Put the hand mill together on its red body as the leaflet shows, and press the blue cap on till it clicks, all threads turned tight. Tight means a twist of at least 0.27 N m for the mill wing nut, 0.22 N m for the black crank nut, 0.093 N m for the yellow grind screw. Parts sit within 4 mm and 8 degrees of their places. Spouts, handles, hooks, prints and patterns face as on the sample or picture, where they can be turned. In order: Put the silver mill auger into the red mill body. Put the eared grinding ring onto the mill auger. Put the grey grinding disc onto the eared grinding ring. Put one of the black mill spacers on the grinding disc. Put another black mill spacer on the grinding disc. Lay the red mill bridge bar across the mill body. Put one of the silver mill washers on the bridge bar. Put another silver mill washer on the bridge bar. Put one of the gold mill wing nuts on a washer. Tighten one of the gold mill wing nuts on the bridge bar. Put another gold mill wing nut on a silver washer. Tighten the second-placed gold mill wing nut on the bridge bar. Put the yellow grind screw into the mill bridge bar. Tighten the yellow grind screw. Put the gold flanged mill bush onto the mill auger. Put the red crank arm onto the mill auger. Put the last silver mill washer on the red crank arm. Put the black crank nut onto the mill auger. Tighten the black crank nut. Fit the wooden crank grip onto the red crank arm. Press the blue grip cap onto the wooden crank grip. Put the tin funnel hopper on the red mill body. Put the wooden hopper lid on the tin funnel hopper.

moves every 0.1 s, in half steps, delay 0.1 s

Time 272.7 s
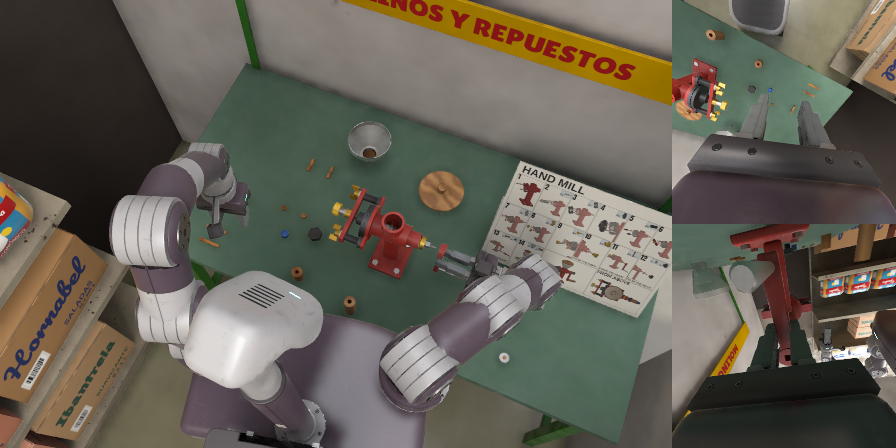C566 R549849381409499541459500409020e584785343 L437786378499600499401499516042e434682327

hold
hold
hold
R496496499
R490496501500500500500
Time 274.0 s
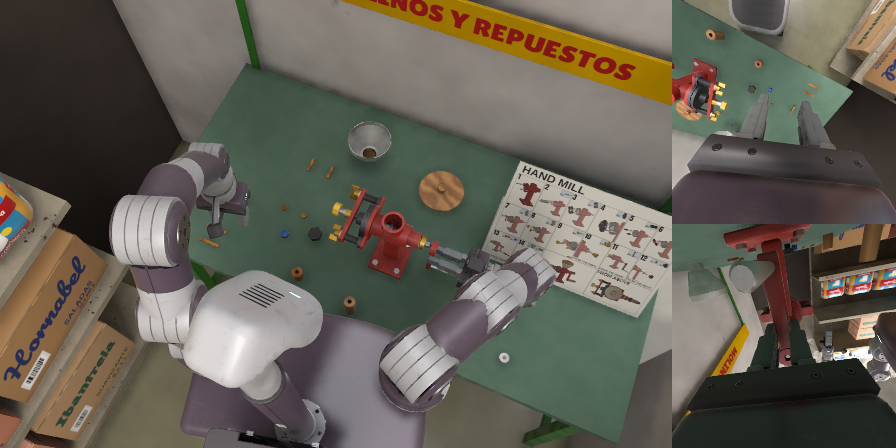C566 R544849383409499541459500409020e582784345 L437786378499600499401499516042e434682327

R489494504
R488496502
R486496502
R487496504
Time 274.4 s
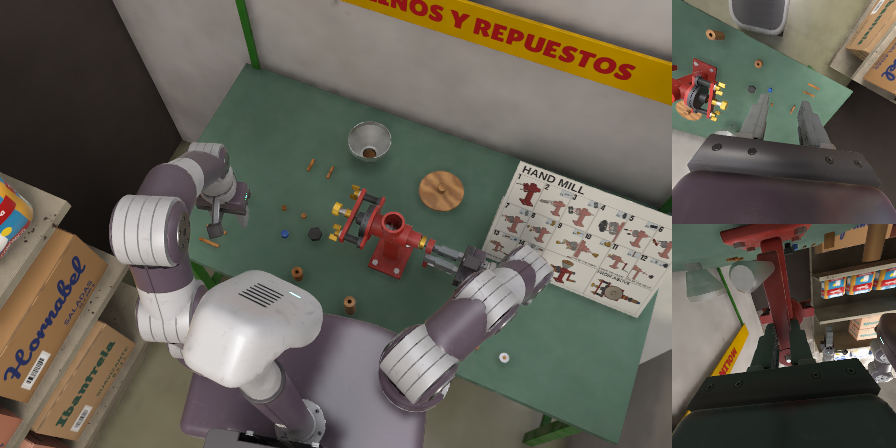C566 R542849384409499541459500409020e581784346 L437786378499600499401499516042e434682327

R490496503
R494496500
R497498497500502500516
hold
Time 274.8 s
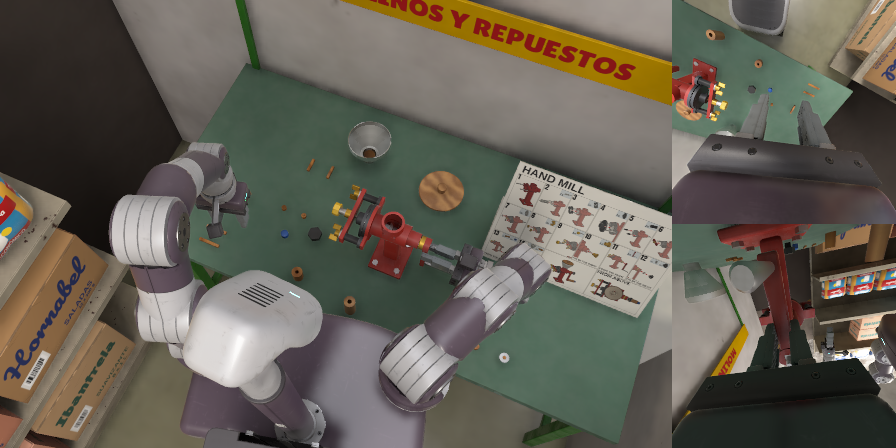C566 R540849385409499541459500409020e580784347 L437786378499600499401499516042e434682327

hold
R497498499
hold
hold
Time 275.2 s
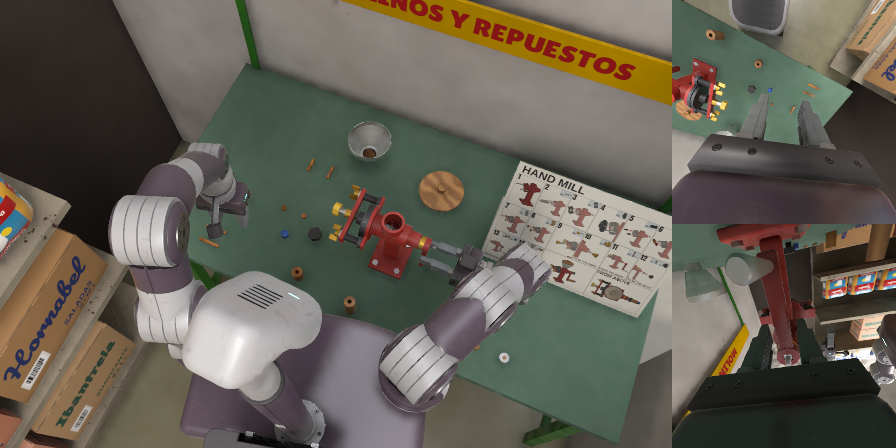C566 R540849384409499542458500409036e580783347 L437786378499600499401499516042e434682327

hold
R521498487
R545498477497500499504
R555500474489508497500
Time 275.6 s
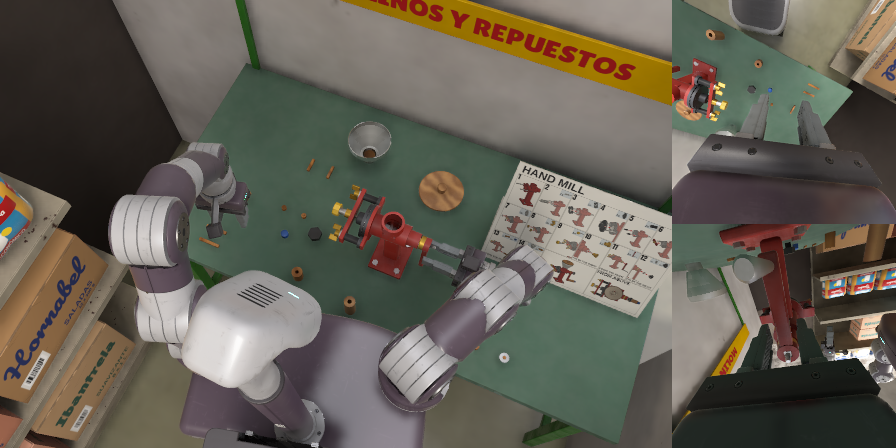C566 R543849383409499542458500409037e581784346 L437786378499600499401499516042e434682327

R551500476477520495500
R549502470464530492500
R548502466456538495500
R546500465453544498500
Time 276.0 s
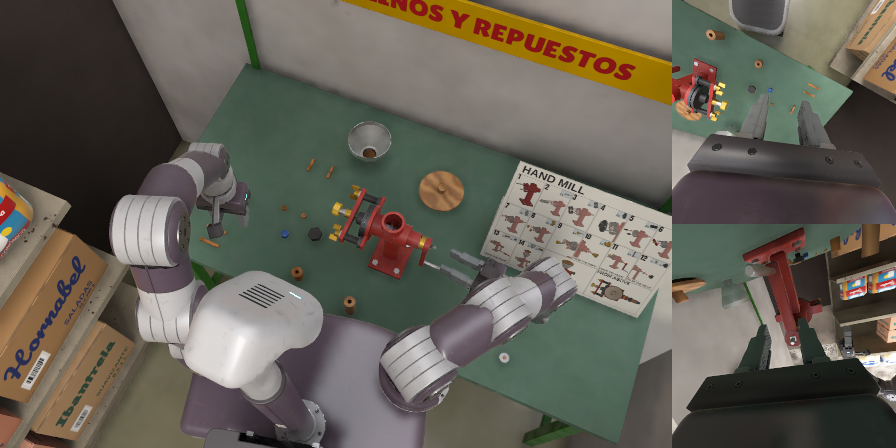C566 R555850377417512555444484419040e589778338 L437786378499600499401499516042e434682327

R541500464454548502500
R539500463458550505500
R538502461460552506500
R537502459460554506500
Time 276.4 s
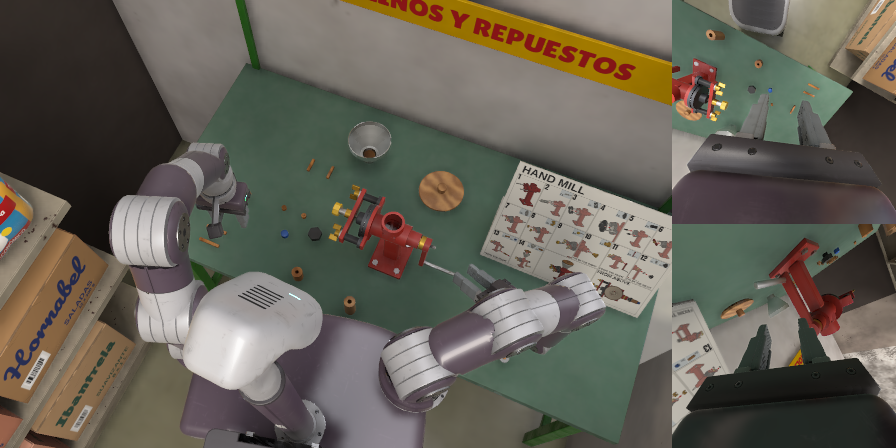C566 R563850370440531574421461453040e595765326 L437786378499600499401499516042e434682327

R537502457460554506500
R536504453459550504500
R537504451459548502500
R536506447457544497500
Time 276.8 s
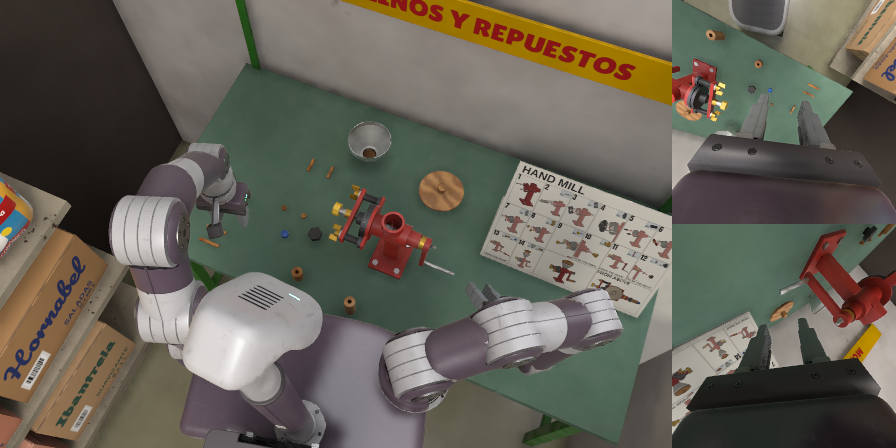C566 R571851360469552580413450499040e597754316 L437786378499600499401499516042e434682327

R535508445456540493500
R534508441453534490500
R533510439450528486500
R532512440449520484500
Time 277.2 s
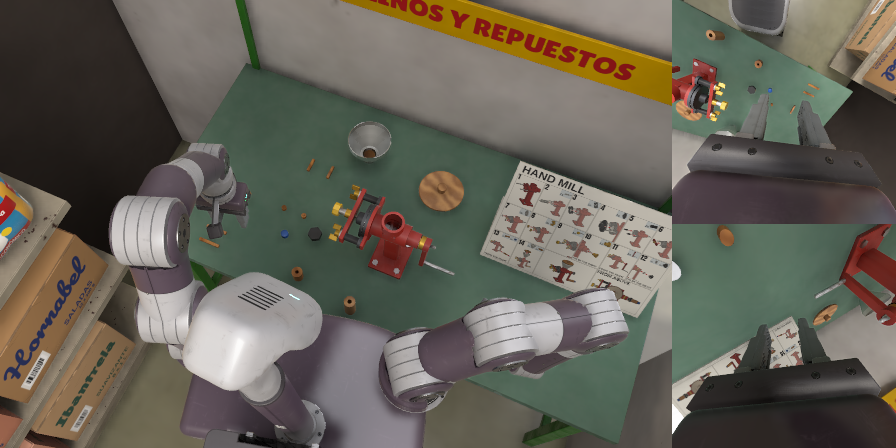C566 R579853348492577564416460538040e594742312 L437786378499600499401499516042e434682327

R532514440447516483500
R529516439445510486500
R526520437445506490500
R523528440447506498500
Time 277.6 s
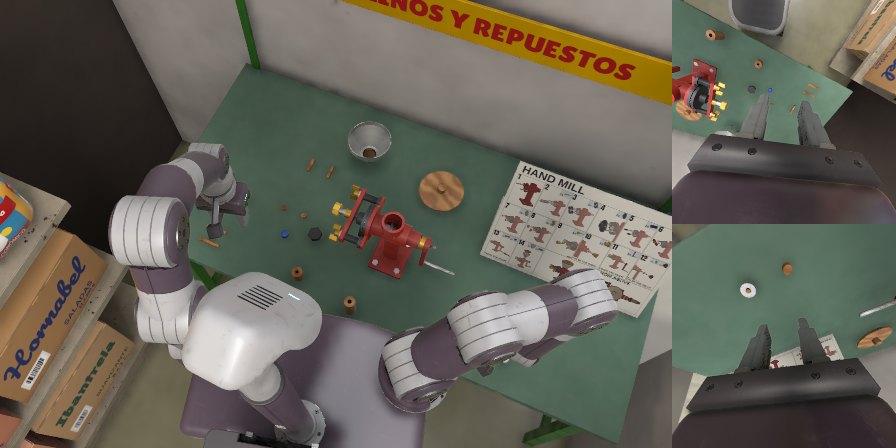C566 R584857334506595530419486557040e587733317 L437786378499600499401499516042e434682327

R518534450453508504500
R509536468468508510500e495530523
R503534484481506512500e512532517
R503522495492504507500e510522512
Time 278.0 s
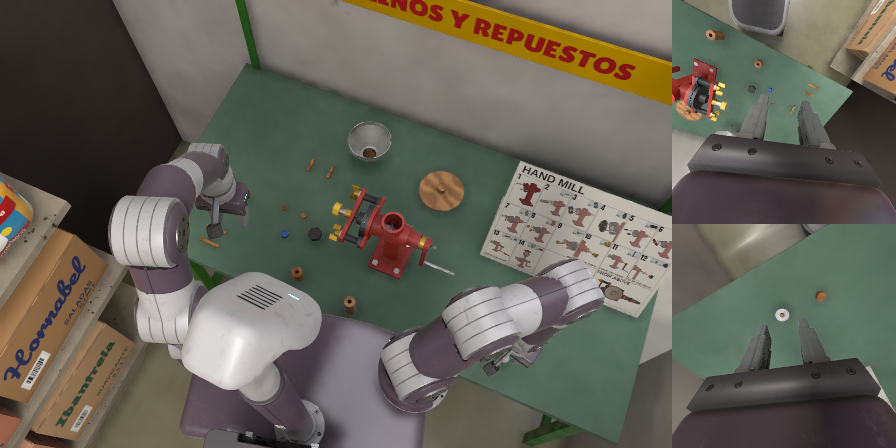C566 R587864325501600502422499563040e584736322 L437786378499600499401499516042e434682327

Re502508506
hold
hold
R500498500
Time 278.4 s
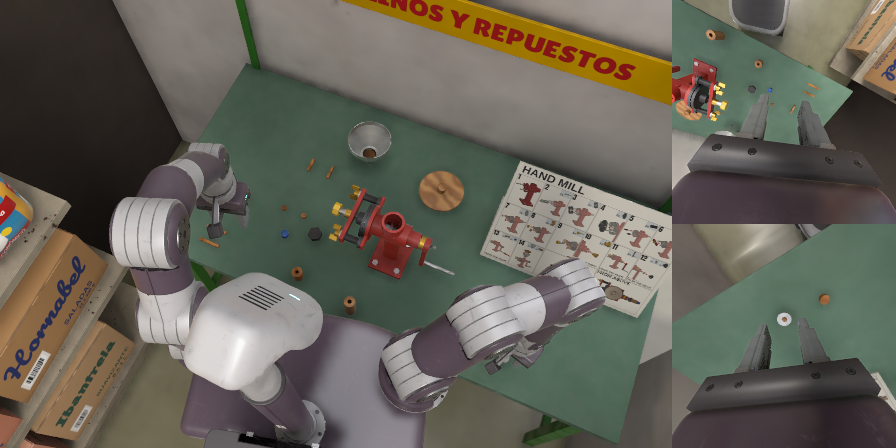C566 R587866324499600500423499564040e585739323 L437786378499600499401499516042e434682327

hold
R500512500
R501538502
R501552502
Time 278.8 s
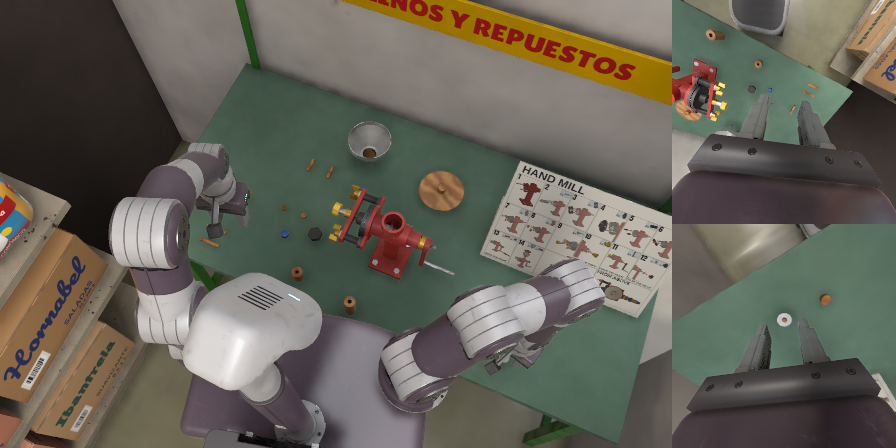C566 R587868325499600500423499564040e585740323 L437786378499600499401499516042e434682327

R501546502
R500528500
R497510499
R497500499
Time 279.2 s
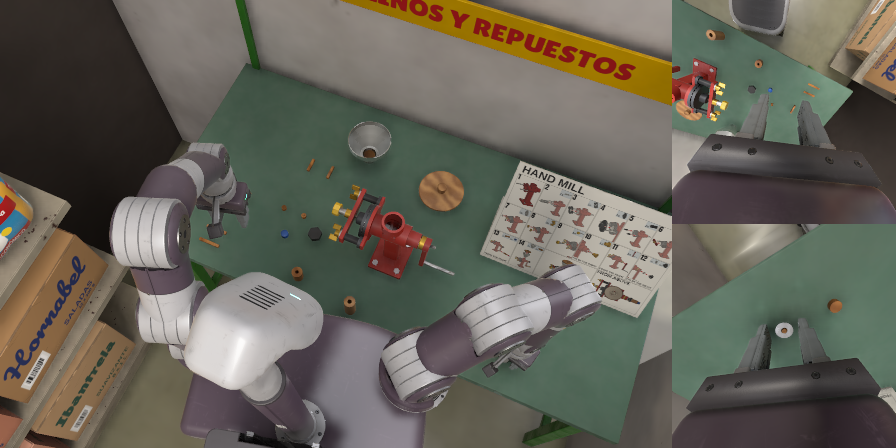C566 R588877325499600500423499564040e587749324 L437786378499600499401499516042e434682327

hold
R500498500498500501460
hold
hold
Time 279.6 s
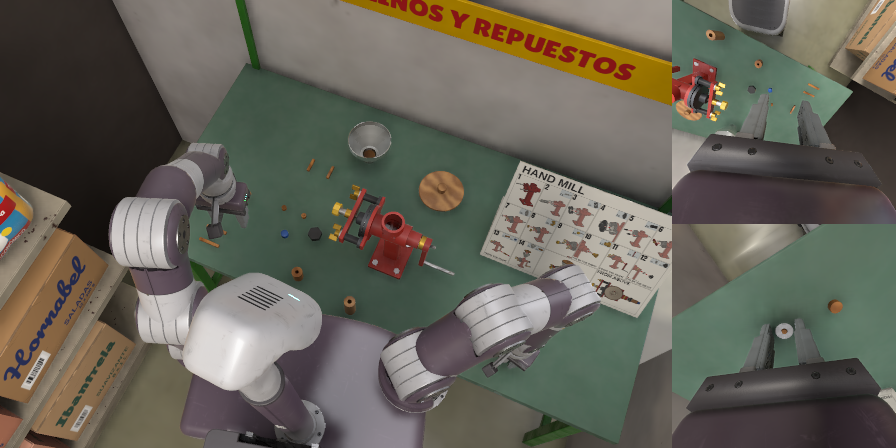C566 R588877325499600499423500564022e587749325 L437786378499600499401499516042e434682327

hold
hold
R497500499
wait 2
R497480499501500497500
R498460501503502497500
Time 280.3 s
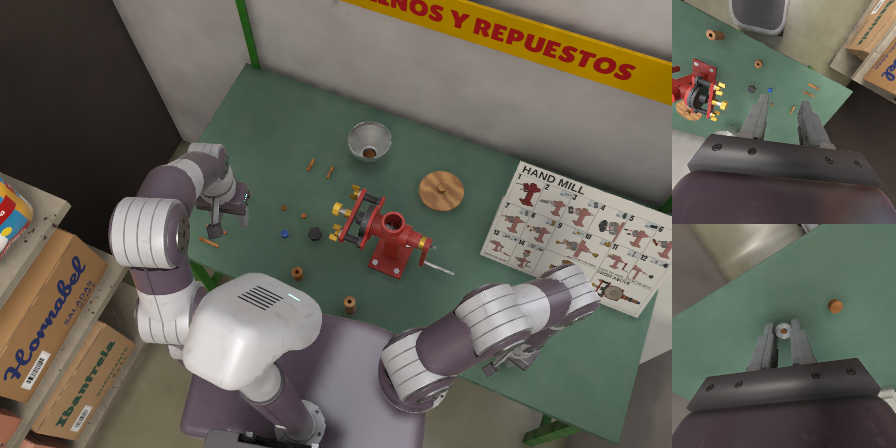C566 R588876325499600499423500564022e587749325 L437786378499600499401499516042e434682327

R499448509508510491500
R496448520515518487500
R491450532527526492500
R488454542535532499500
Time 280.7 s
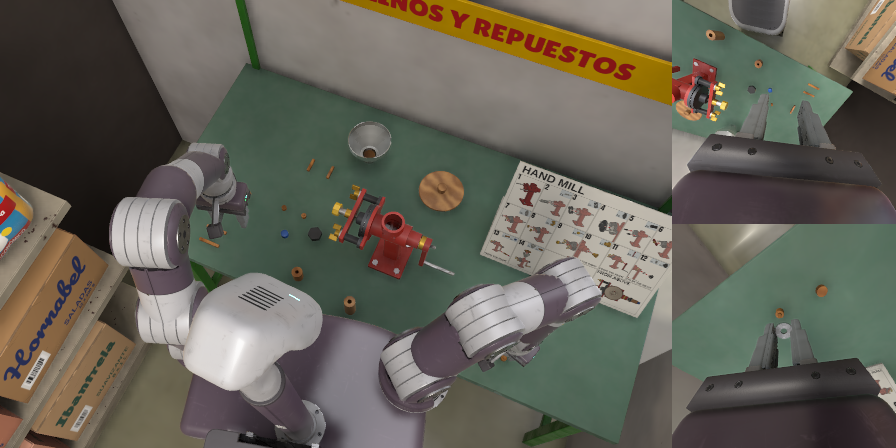C566 R587866328507600507429500571022e584740324 L437786378499600499401499516042e434682327

R482460550543538510500
R479466553548540519500
R475468554551538528500
R474470556549534535500
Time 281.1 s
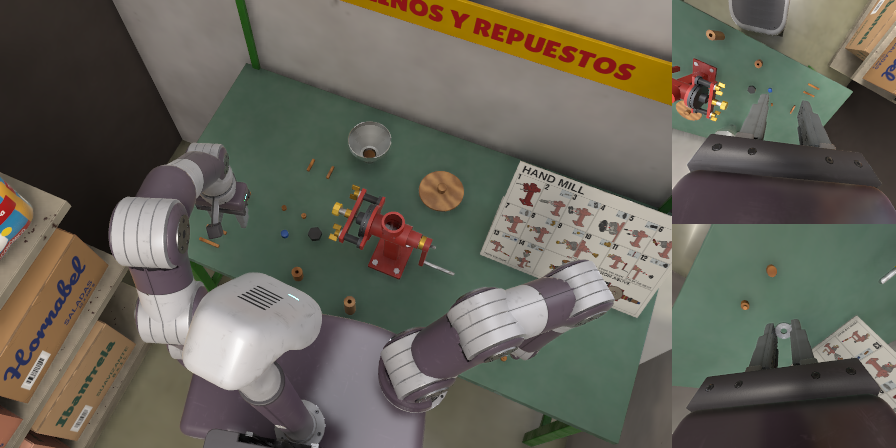C566 R584858338505594534452472583022e587735321 L437786378499600499401499516042e434682327

R472472557546526540500
R468472558545520545500
R465472557542512548500
R463472558536504549500
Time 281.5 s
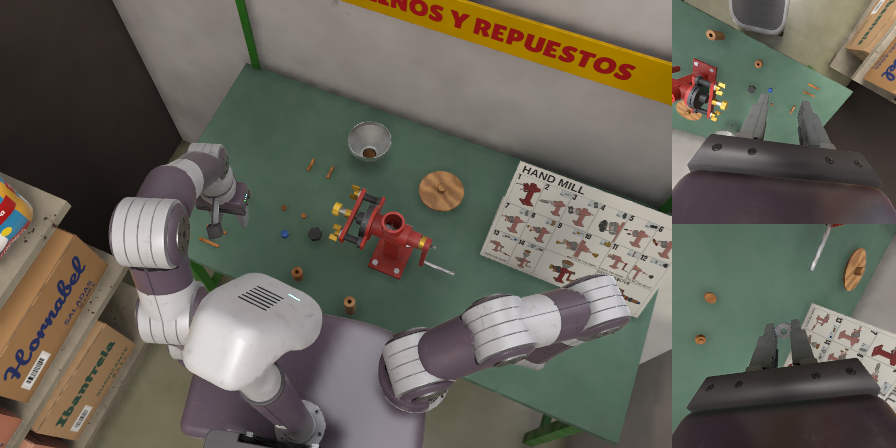C566 R578852351489577562481437575022e594738317 L437786378499600499401499516042e434682327

R461474556532494549500
R459476557529484547500
R456476554526474544500
R455478550521466542500
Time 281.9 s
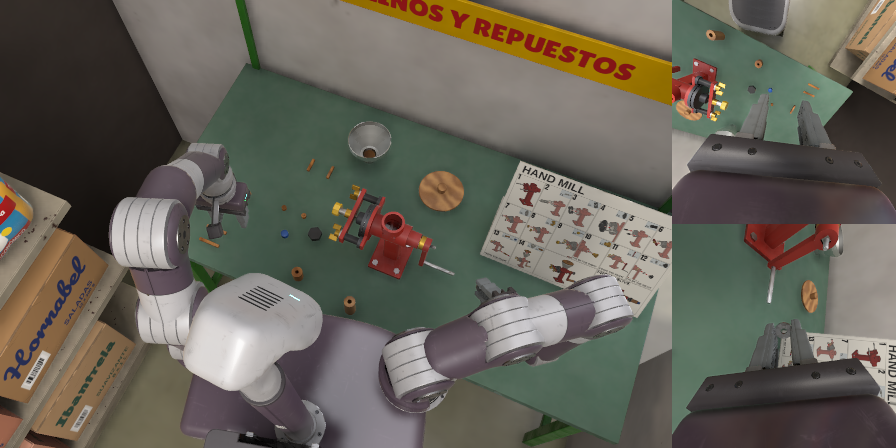C566 R571847363462553575502419559022e598746319 L437786378499600499401499516042e434682327

R454480546518460536500
R452482542517458534500
R450482541515458535500
R449482539513460536500
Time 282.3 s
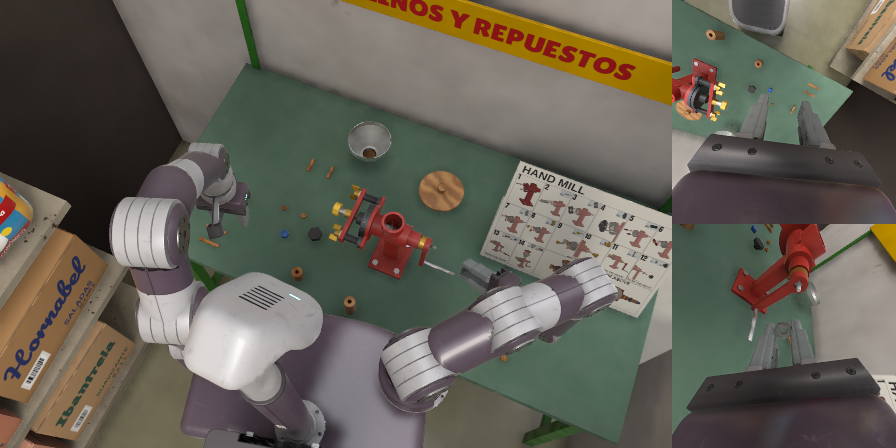C566 R562843372430530565509414550022e597756330 L437786378499600499401499516042e434682327

R448484535513464534500
R449486531510468532500
R455488523506476527500
R465492515504484520500
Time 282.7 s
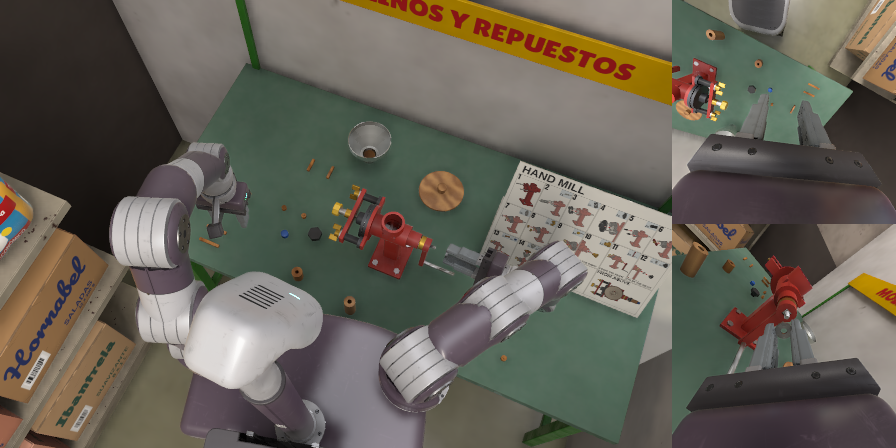C566 R551840380411506545518413547022e591768342 L437786378499600499401499516042e434682327

R479494507
hold
R497498499500500500500
R499500498
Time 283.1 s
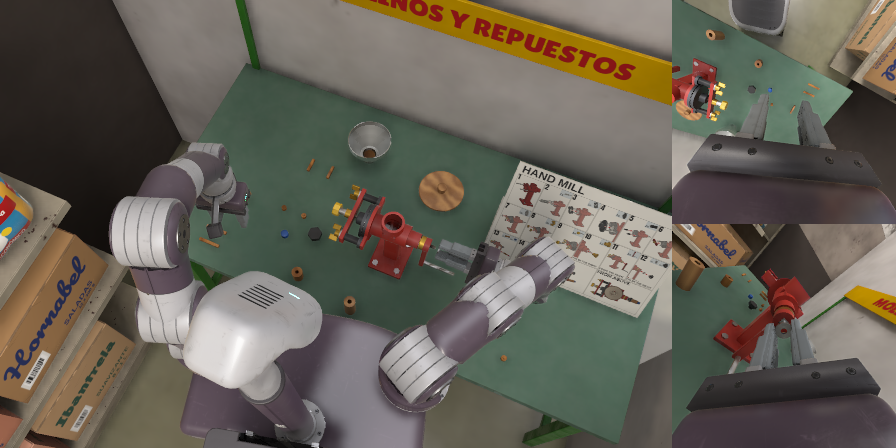C566 R548839381409500541521414547022e588773346 L437786378499600499401499516042e434682327

hold
hold
hold
R496496499502500499500
R492496500
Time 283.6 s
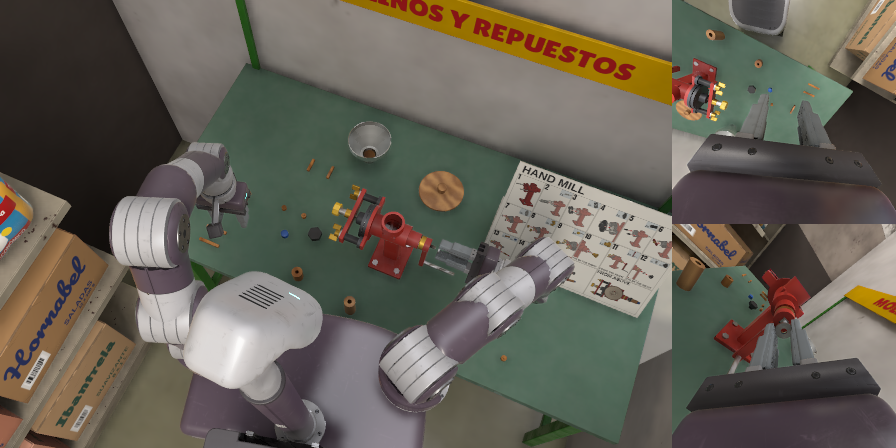C566 R548839382409500541521414547022e587773346 L437786378499600499401499516042e434682327

R490496501
R488496502
R487498504
R487498504
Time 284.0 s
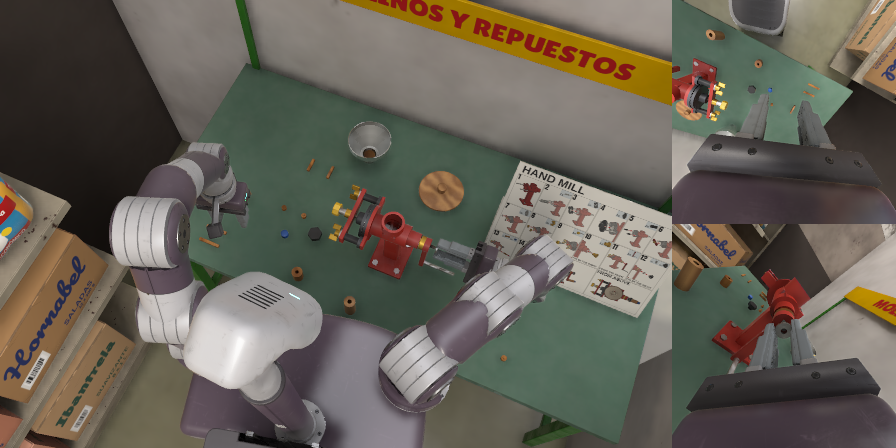C566 R547839382409500541521414546022e587773347 L437786378499600499401499516042e434682327

R488498502
R488498502
R490498501
hold
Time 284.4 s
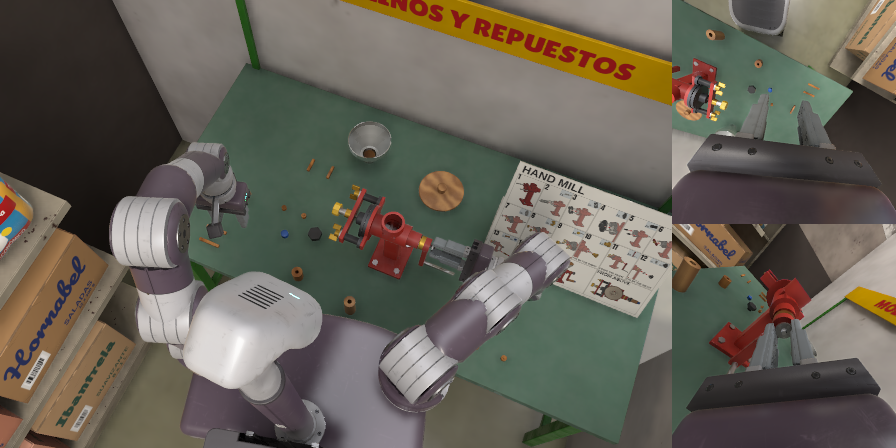C566 R544839383409499541521414546022e586773349 L437786378499600499401499516042e434682327

R497498499500502500520
hold
hold
hold
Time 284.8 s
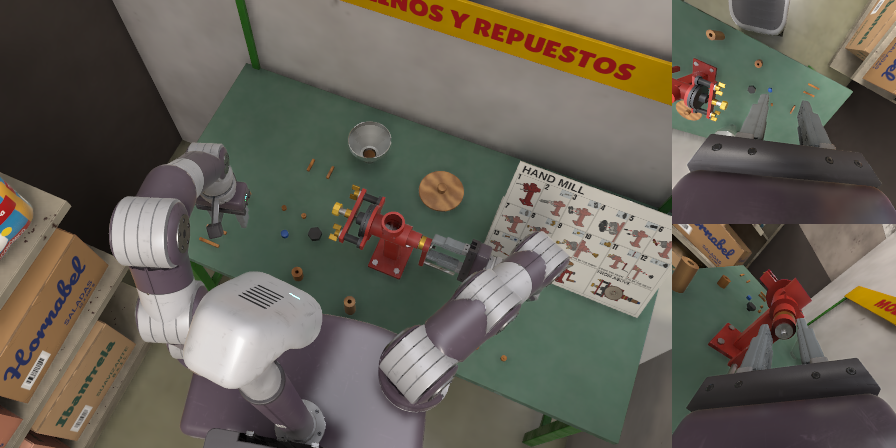C566 R544839383409499541522414546042e585773349 L437786378499600499401499516042e434682327

hold
hold
R526496488502500499508
R551494476500504500500
R555480474500508500500
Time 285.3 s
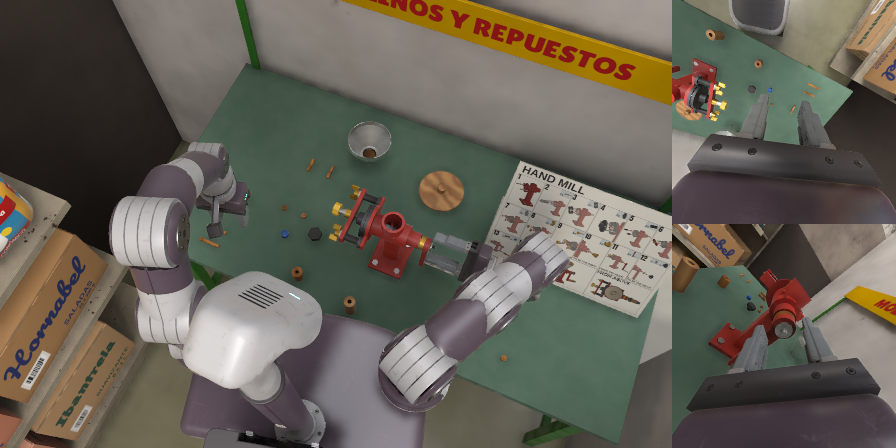C566 R546839383409499541521414546050e586773348 L437786378499600499401499516042e434682327

R537464484498510501500
R508440498492504494500
R480422510484496488500
R458414519477492480500
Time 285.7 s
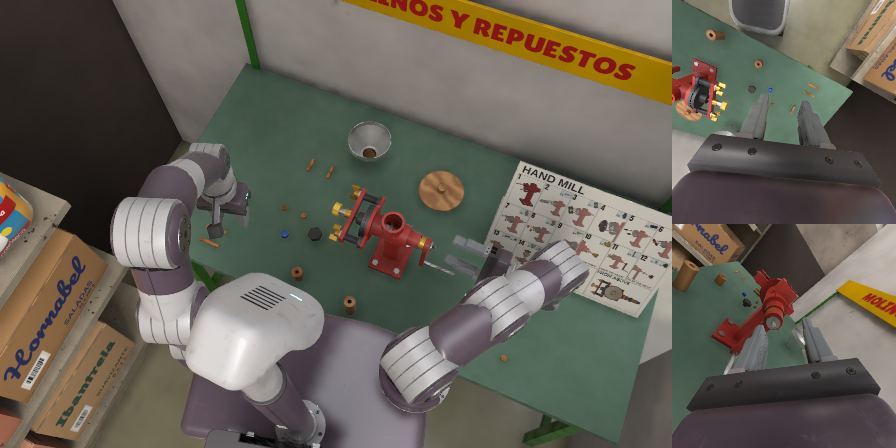C566 R554832380411502546523415547050e591765343 L437786378499600499401499516042e434682327

R445416524472492471500
R437418528473498467500
R433420534477506465500
R425420540481516466500
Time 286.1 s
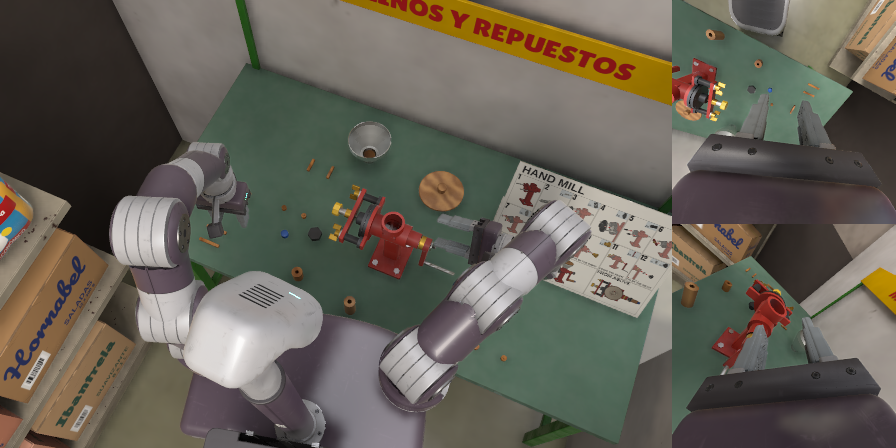C566 R544815385413527541506422563050e581734348 L437786378499600498401499516042e434682327

R418422545485524467500
R409426550492530467500
R403434551499532469500
R402450547504532472500
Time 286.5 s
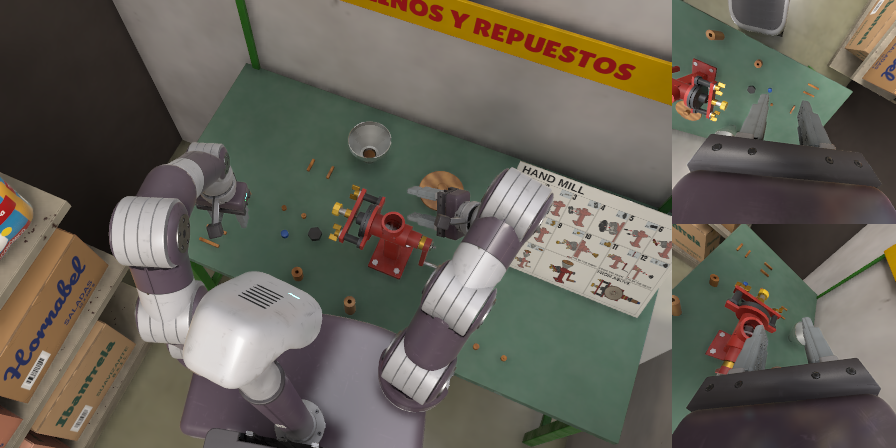C566 R528800395430551549498430571050e557705346 L437786378499600498401499516042e434682327

R405468544504530474500
R411490538502528474500
R418508532499524475500
R424526524494520475500
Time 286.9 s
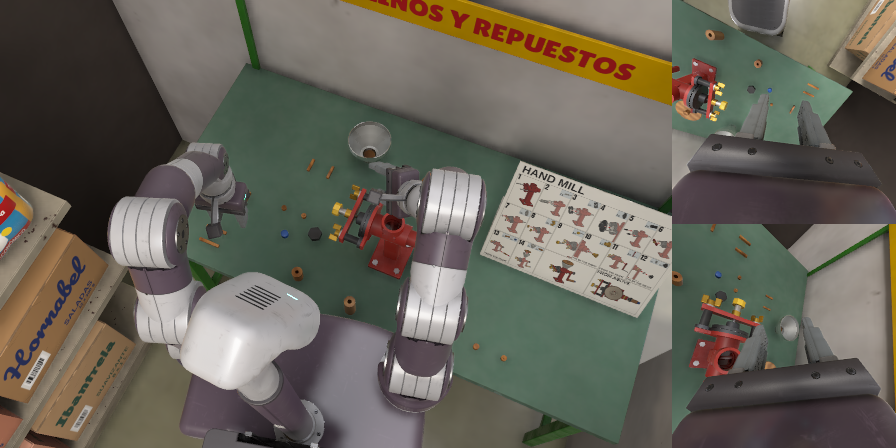C566 R509794405454563562499429571050e532694341 L437786378499600499401499516042e434682327

R428542518488518474500
R428564512477516474500
R428584506467512475500
R430602497457502478500
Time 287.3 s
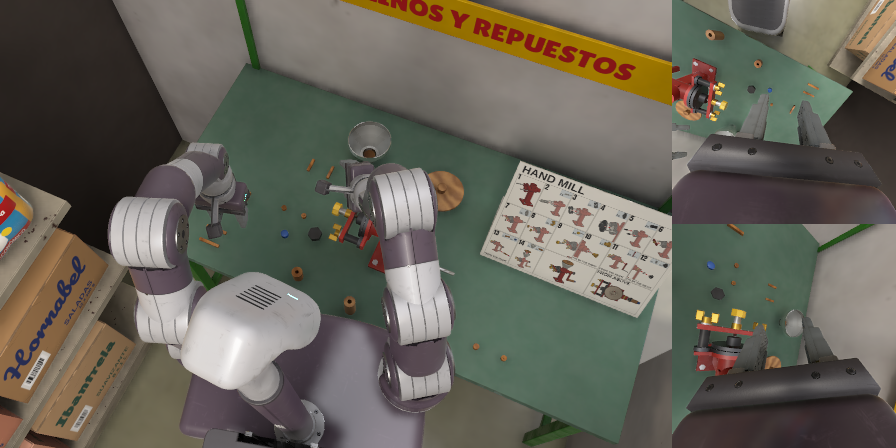C566 R494803410475576561496437577050e516697344 L437786378499600499401499516042e434682327

R434614491450492480500
R444622488450488482500
R452624486455490483500
R460626485462498485500
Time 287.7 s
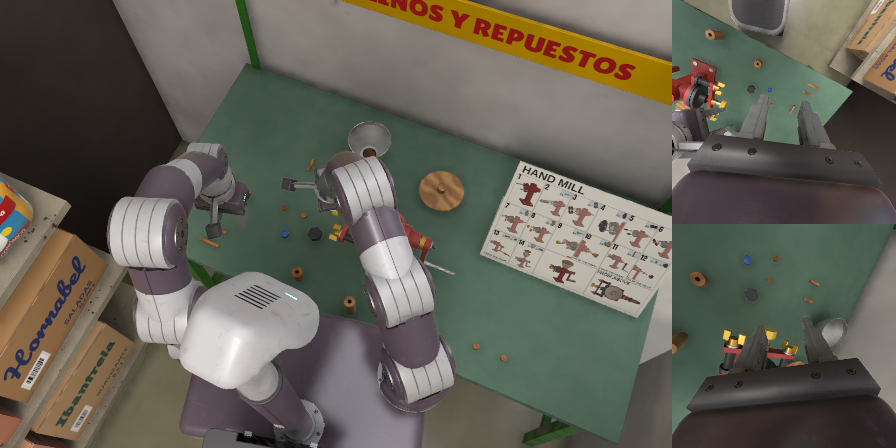C566 R481826410487594532487467593050e503713357 L437786378499600499401499516042e434682327

R468626485467506487500
R476622484474508489500
R485610486479508492500
R493586492486508494500
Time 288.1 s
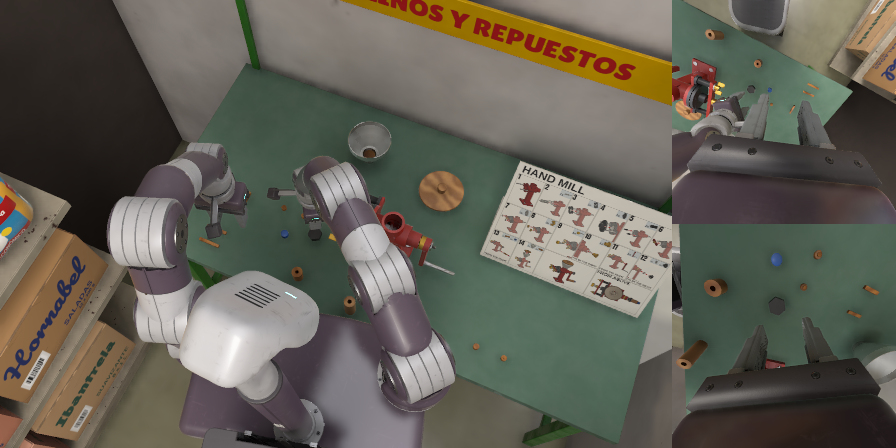C566 R474852407497600507487493599050e494737367 L437786378499600499401499516042e434682327

R498560494492506496500
R499532496
hold
R499500498
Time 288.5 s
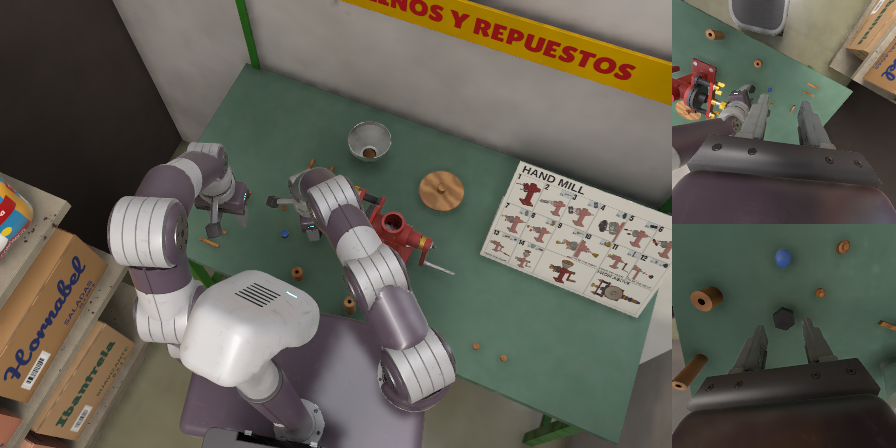C566 R473865406501600499491501600050e491752369 L437786378499600499401499516042e434682327

hold
hold
hold
R504498499
hold
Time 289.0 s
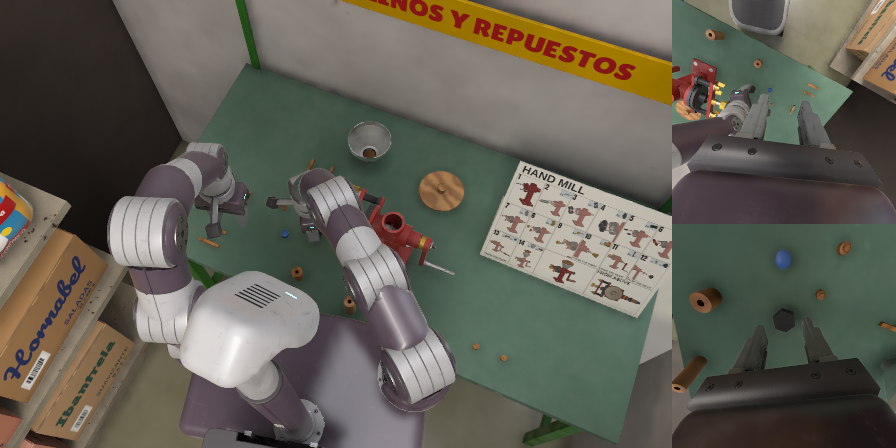C566 R473866406501600500491501600050e491752369 L437786378499600499401499516042e434682327

R504500499
hold
R501498497
hold
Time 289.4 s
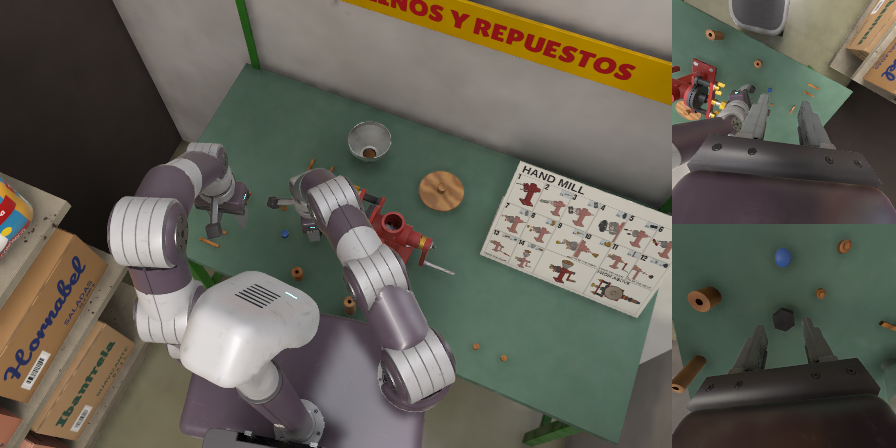C566 R474866406501600500491500600050e492752369 L437786378499600499401499516042e434682327

R501508497
R501524497
R501534497
R501534497
R502528499
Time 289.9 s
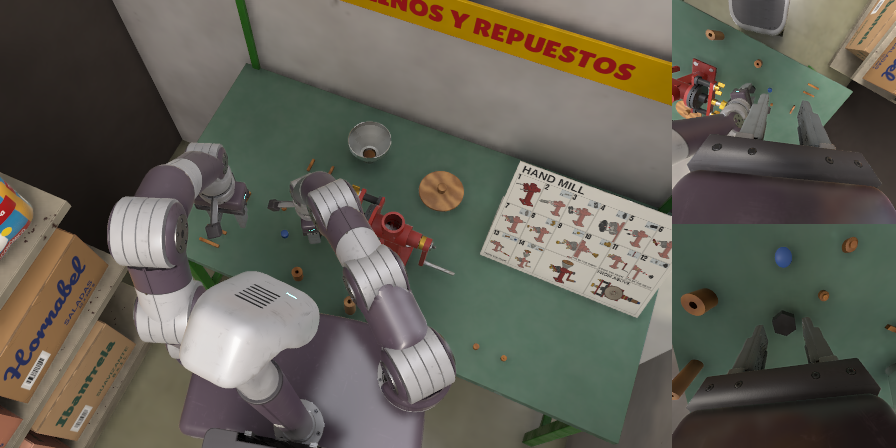C566 R474870406501600499491501600050e491756370 L437786378499600499401499516042e434682327

R502524499
R501518497
R501508497
hold
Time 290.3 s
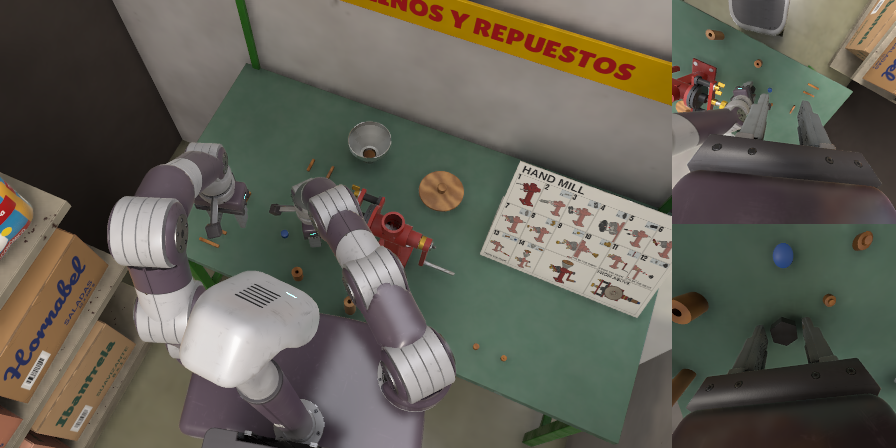C566 R474876406501600499491501600050e491762370 L437786378499600499401499516042e434682327

R502498499500500500460
R501498497500500500460
R501498497500500500460
hold
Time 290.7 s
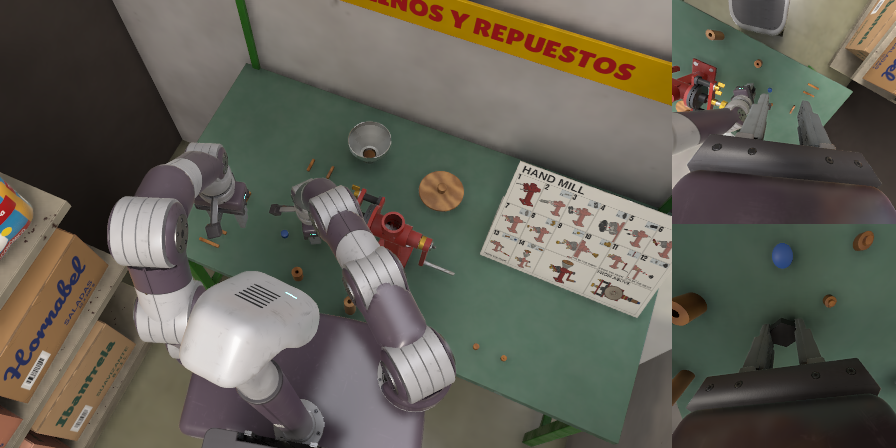C566 R474876406501600499491501600032e491762370 L437786378499600499401499516042e434682327

hold
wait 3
R499466498501500502500
R496432499503498501500
R480404504508486504500
